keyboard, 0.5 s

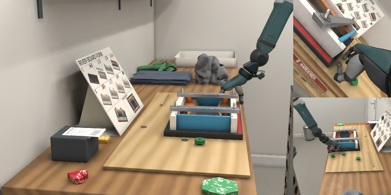R 347 445 1720, -2 100 0, -100 -2 1, 20, tips 17 22 106, 17 72 108, 6 43 75. Base. Camera 462, 0 23 97, 100 1 0

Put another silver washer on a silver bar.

> f10 x7 thumb 0 5 0 index 0 -5 0
